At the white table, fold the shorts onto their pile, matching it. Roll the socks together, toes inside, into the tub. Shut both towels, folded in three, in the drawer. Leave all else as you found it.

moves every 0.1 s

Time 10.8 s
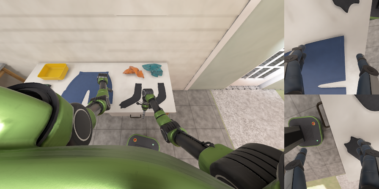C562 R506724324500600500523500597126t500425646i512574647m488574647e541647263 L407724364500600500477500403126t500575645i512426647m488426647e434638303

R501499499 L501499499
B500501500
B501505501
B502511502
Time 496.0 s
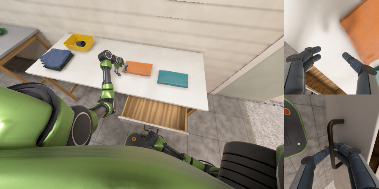C562 R518720273514580558518441578000t500495643i512504645m488503645e585648208 L454666396508599506580490560055t500537646i512465646m488465646e443642300

R499495490
R499495490499500501500
R499495490
R499495490
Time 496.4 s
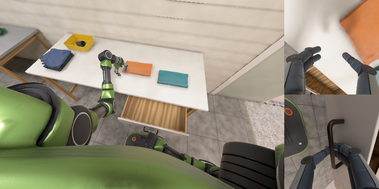C562 R518720271514581557518441579000t500495643i512504645m488503645e586648209 L454666396508599506580490560055t500537646i512465646m488465646e443642300

R499495490
R499495490499500500500
R499495490
R499495490
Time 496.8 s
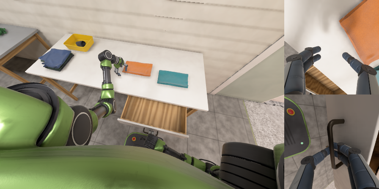C562 R517720268514581556518442579000t500495643i512504644m488503645e587648210 L454666396508599506580490560055t500537646i512465646m488465646e443642300

R499495490
R499495490
R499495490499500501500
R499495490
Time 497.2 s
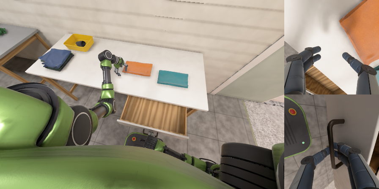C562 R517720266514582556518442580000t500495643i512504644m488503645e588647211 L454666396508599506580490560055t500537646i512465646m488465646e443642300

R499495490
R499495490
R499495490
R499495490499500500500
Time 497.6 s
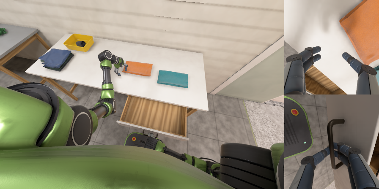C562 R516720264513582555519443580000t500495643i512504644m488503645e589647212 L454666396508599506580490560055t500537646i512465646m488465646e443642300

R499495490
R500495490
R499495490
R500495490
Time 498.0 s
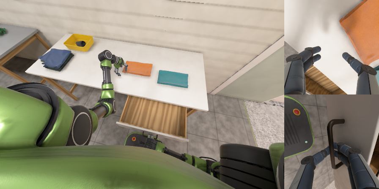C562 R515720261513583555519444580000t500495643i512504644m488503645e590647214 L454666396508599506580490560055t500537646i512465646m488465646e443642300

R499495490499500501500
R499495489
R499495489
R500495490499500500500
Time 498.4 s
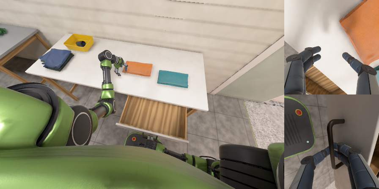C562 R515720259513583554519444581000t500495643i512504644m488503645e591647215 L454666396508599506580490560055t500537646i512465646m488465646e443642300

R500495492
hold
hold
R501495496
hold
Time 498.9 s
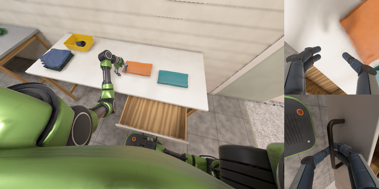C562 R515720257513583554519445581000t500495643i512504644m488503645e591647216 L454666396508599506580490560055t500537646i512465646m488465646e443642300

hold
hold
R500500499
hold
hold
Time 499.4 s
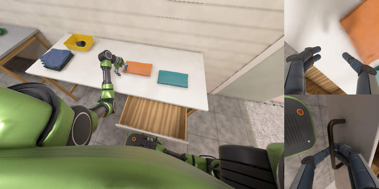C562 R514720257513584553519445581000t500496643i512503644m488503645e591647216 L454666396508599506580490560055t500537646i512465646m488465646e443642301

Rt500520488m500486492
hold
R500500499
hold
hold
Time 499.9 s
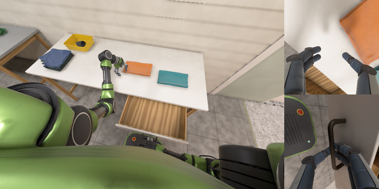C562 R514721258513583553519445581000t500498642i512503644m488502644e591647216 L454666396508599506580490560055t500537646i512465646m488465646e443642301

Rt500518488m500487493
Ri500487493
Rt500506496i500496498m500497498
R500498499t500493502i500505502m500505502
Rt500484502i500514502m500514502
Rt500481502i500518502m500518502
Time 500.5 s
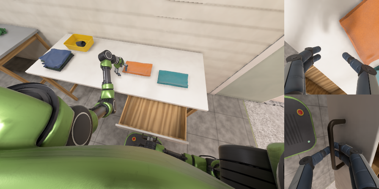C562 R514720258513583554519445581004t500489644i512510646m488510646e591647216 L454666396508599506580490560055t500537646i512465646m488465646e443642301

hold
Rt500492501
hold
Rt500499501
hold
Rt500501500i500503501
Ri500502501
Rt500501500i500503501m500503501
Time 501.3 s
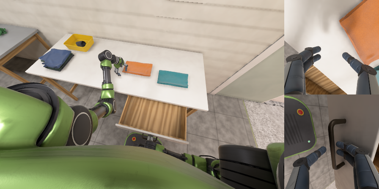C562 R514720257513583554519445581024t500478645i512520647m488520647e591647217 L454666396508599506580490560055t500537646i512465646m488465646e443641301

hold
Rm500503501
R500498499t500496500i500507501m500508501
R500487493t500488500i500517500m500518500
R500475488t500485500i500523499m500523499
R501464487498503502500i500522499m500522499
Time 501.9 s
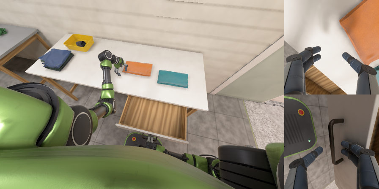C562 R514716255513583554519445581052t500466646i512536647m488536647e592647218 L454666396508599506580490560055t500537646i512465646m488465646e443642301

R503460491495506505500i500516499m500516499
R509460496491511508500i500504500m500505500
R516461499488513510500i500496500m500496500
R520462502487515511500i500495500m500493500
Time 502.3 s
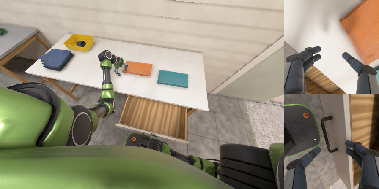C562 R517702253510590543533456583062t500463645i512542646m488543646e596644212 L454666396508599506580490560055t500537646i512465646m488465646e443642301

R522462503487516511500i500494500m500493500
R518465505489517510500i500495500m500495500
R514469507491518509500
R510475512493520508500
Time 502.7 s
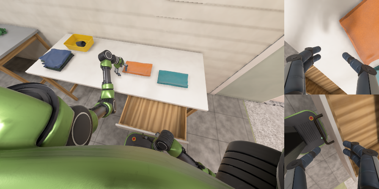C562 R523692255507595530552471581057t500463645i512537646m488537646e592641195 L454666396508599506580490559055t500537646i512465646m488465646e443642301

R509479517495522506500
R509481523496523505500
R509481528497523505500
R510481533496522505500
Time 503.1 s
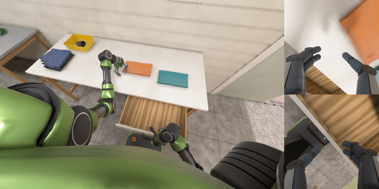C562 R526685262506597523572480566056t500463645i512536646m488537646e580643188 L454666396508599506580490560055t500537646i512465646m488465646e443641301

R510482538496522505500
R511482542496522505500
R511483544497523505500
R512484545497523505500
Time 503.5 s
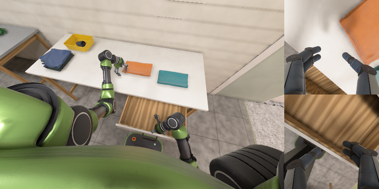C562 R530679277505599516590489543056t500463645i512536646m488537646e565648195 L454666396508599506580490560055t500537646i512465646m488465646e443641301

R511485546497523505500
R511486546496523505500
R510488546496523505500
R508489547497522505500
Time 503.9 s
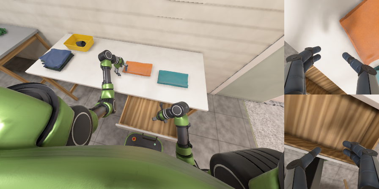C562 R533674292502599510598496518056t500463645i512536646m488537646e557653209 L454666396508599506580490560055t500537646i512465646m488465646e443642301

R506490550498522506500
R502490554499522506500
R499490558499523506500
R495491560500523505500
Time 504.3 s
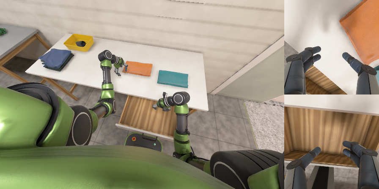C562 R534671311498600508600503492056t500463645i512536646m488537646e555655226 L454666396508599506580490560055t500537646i512465646m488465646e443642301

R492491562500523505500 L500500500
R490492563500522506500 L501502504
R488493563500522506500 L501505508501500499500
R487494563500522506500 L501506512502499498500
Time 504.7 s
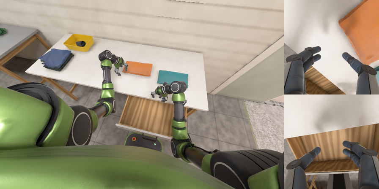C562 R531669332493600507594509466056t500463645i512536646m488537646e555654243 L454667397509599507580489559055t500537646i512465646m488465646e443641301

R486495563500522506500 L500507513502499498500
R486496561500522506500 L500507513502499498500
R487497560500521505500 L500508513502499498500
R487499560501519504500 L500508513502499497500
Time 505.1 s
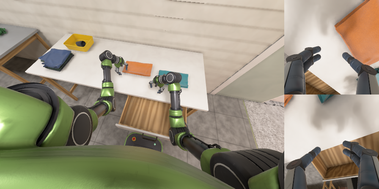C562 R526668353489599508582514444056t500463645i512536646m488536646e553650258 L454670402511599509579486560055t500537646i512465646m488465646e443640303

R486501561502516503500 L500508513502499497500
R485504561503514503500 L500508513
R484506561504513502500 L500507513502500498500
R483508561504512502500 L501507513503499498500
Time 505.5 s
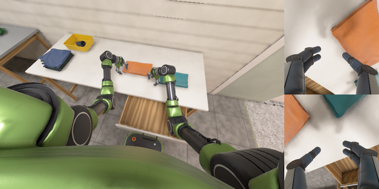C562 R522669372487599511572517432056t500463645i512536646m488536646e550644271 L454673406514599510578483560055t500537646i512465646m488465646e442638306

R482510560504512502500 L501507512503499498500
R481513560504513502500 L501508512502499498500
R481515557504513502500 L500508513502499498500
R483514548504511502500 L500507513502500498500
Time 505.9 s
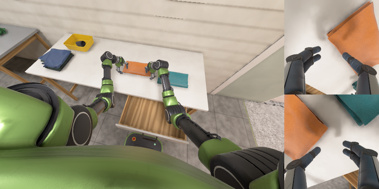C562 R515674395487598516559521422056t500463645i512536646m488536646e546634285 L455676412516598513577479561055t500537646i512465646m488465646e442636308

R486512536503509501500 L501507512502499498500
R492507521 L501504508502500498500
R496503508502503500500
R499501501
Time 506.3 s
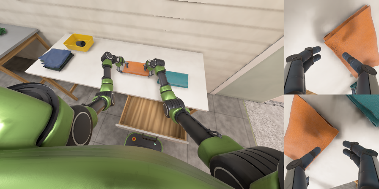C562 R512676402487597519554523419056t500463645i512536646m488536646e544628292 L455678414518597514576477561055t500537646i512465646m488465646e441635309

hold
hold
hold
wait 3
L502498499
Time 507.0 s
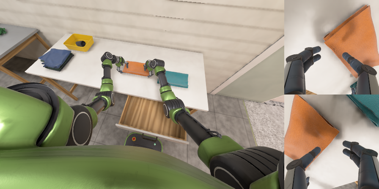C562 R512676402487597520554523419056t500463645i512536646m488536646e544628291 L455678415519597515576476560055t500537646i512465646m488465646e441635310

hold
hold
hold
R500502500 L500501499
R500505501 L501504500
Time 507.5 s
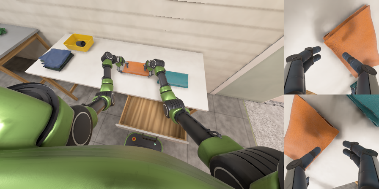C562 R512677402487597520554523419056t500463645i512536646m488536646e544628292 L455678415519597515576476560055t500537646i512465646m488465646e441635310

R499510504 L501508501500500501500
R499514505499500500500 L501511502
R499516506 L501513502499500501500
R500517506499500499500 L501514502499500501500
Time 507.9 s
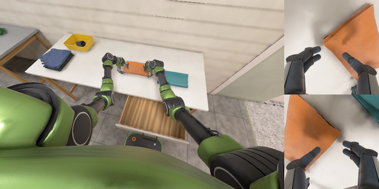C562 R511681404487597519554523419056t500463645i512536646m488536646e543626294 L455682416518597514576477561055t500537646i512465646m488465646e441634311

R500517505 L502515503
R501518503 L502515503500499501500
R501515502 L502513502
R501511501 L501511501
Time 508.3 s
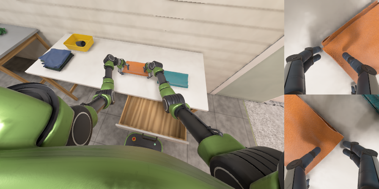C562 R511687406488598518554522419056t500463645i512536646m488536646e543622297 L455687417517598514576478561055t500537646i512465646m488465646e442633312

R501506499
hold
hold
hold
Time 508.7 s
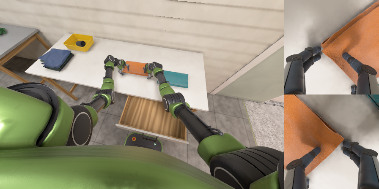C562 R511689406488598518554522419056t500463645i512536646m488536646e543621298 L455689417517598514576478561055t500537646i512465646m488465646e442633312

hold
hold
R501498498
R500497498
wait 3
R501499498
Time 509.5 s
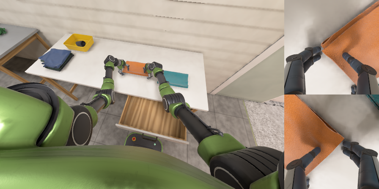C562 R511689406488598518554522419056t500463645i512536646m488536646e543621298 L455689417517598514576478561055t500537646i512465646m488465646e442633312

R501500498 L501500499
R501502498 L501501499
R500503499
R500503499
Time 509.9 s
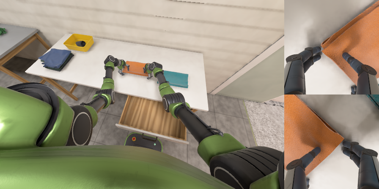C562 R511689407488598518554522419056t500463645i512536646m488536646e542621298 L455689417517598514576478561055t500537646i512465646m488465646e442633313

R500503499 L501501499
Ri500500501m500499501
Li500499501m500499501
L501502499
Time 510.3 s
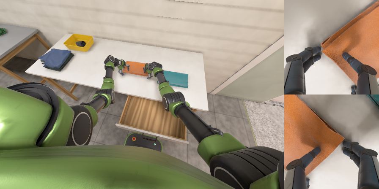C562 R511689407488598518554521419056t500463645i512536647m488537646e542620299 L456689418516598514576479561055t500537646i512465647m488465646e442632313

hold
L501502499
hold
Li500498500m500498500
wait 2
Rt500505500i500495500m500495500 L501502499t500495500i500505500m500504500
R500503500 L502502500
R499503500t500505500i500495500m500495500 Lt500495500m500505500
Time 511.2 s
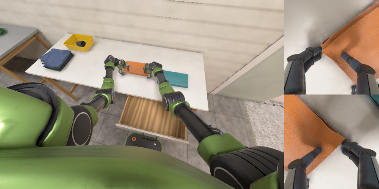C562 R511689407489598518554521419049t500467646i512533646m488533646e542620300 L456689418516598513576479561049t500533646i512468646m488467646e442632314

R499503501t500505500i500495500m500495500 L503502501t500495500i500505500m500505500
R499502500t500505500i500495500m500495500 L503501501t500495500i500505500
R499502500t500505500 L504501501t500495500m500504501
R499502500t500505500i500495500m500496500 Lt500495500i500504501m500504501
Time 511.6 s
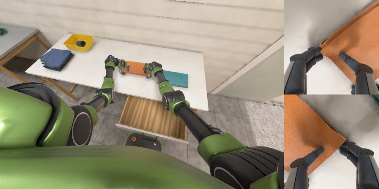C562 R511690408488598518554522419040t500471646i512529646m488529646e542619300 L456690418516598513576479561040t500529646i512472646m488471646e442632314

R498502500t500505500i500496500m500496500 L503501500t500495500i500504501m500504501
R499502500t500505500i500496501m500496501 L503501500t500495500i500505500m500505500
R499502500t500505500i500496501m500496501 L504502501t500494500i500506500m500505500
R499502500t500506500i500496501m500496501 L504501501t500494500i500506500m500505500
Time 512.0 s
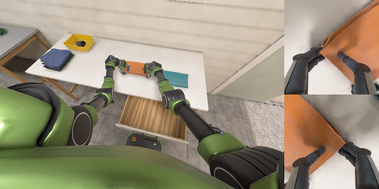C562 R510690409488598518554522419031t500476646i512524647m488524647e542617301 L457690419517598514576479561030t500524646i512477647m488476646e442631314

R499503501t500506500i500495500m500495500 L504501501t500494500i500505500m500505500
Rt500506500i500494500m500495500 L503501501t500494500i500505500m500505500
R499502500t500506500i500494500m500495500 L503501500t500494499i500506500m500505500
R500502499t500506499i500495500m500495500 L503501500t500493499m500505500
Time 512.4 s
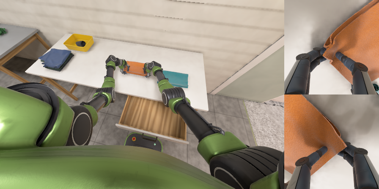C562 R509690410488598519554522419019t500481646i512517647m488518647e541615303 L458690419517598514576478561019t500518646i512483647m488482647e442631315

R500502499t500507499i500495500m500495500 L503502500t500493499i500506499m500505500
R500502499t500507499i500495500m500495500 Lt500499499i500506499m500505500
Rt500501500i500495500m500495500 Li500506500m500505500
Ri500494500m500495500 Li500506500m500505500
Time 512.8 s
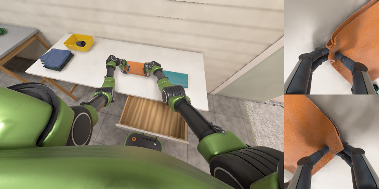C562 R509690411488597519554522419011t500485646i512513647m488513647e541612305 L458690420517598514576478561013t500518645i512488647m488487647e443631315

R502503496i500494500m500495500 Li500506500m500506500
Ri500494500m500494500 L501501499t500501500i500507499m500506499
Ri500494500m500494500 Li500507499m500506499
R501502497499500500500i500493499m500494499 L501502499i500507499m500506499
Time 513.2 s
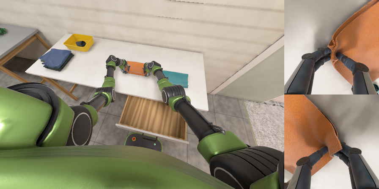C562 R509690411488597519554523419008t500483646i512508648m488508648e541612305 L458690420517598514576478561010t500519645i512492648m488492647e443631315

Ri500492499m500493499 Li500507499m500505500
R501502497m500493499 Lt500500501i500507499m500505500
Lm500506500
Rt500508497i500493496m500494497 Lt500496499i500506497m500504498
Rt500515494i500488494m500490495 Lt500489496i500511495m500508496
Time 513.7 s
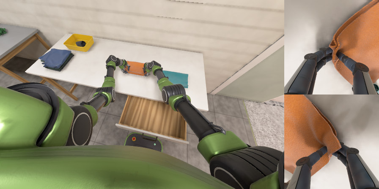C562 R509690411488597519554522419005t500482646i512504648m488504648e540611306 L458690420517598514576478561008t500521646i512495648m488496648e443630316

Rt500520492i500485492m500487493 Lt500483493i500515492m500512493
Rt500519492 Lt500482493i500514493m500513493
hold
hold
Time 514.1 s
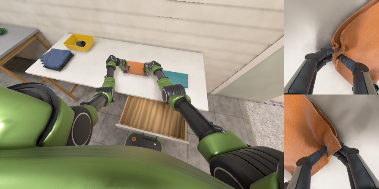C562 R509690411488597519554522419003t500484645i512504647m488504647e540611306 L459690420517598514576478561003t500518645i512499646m488498646e443630315

hold
hold
hold
hold
hold
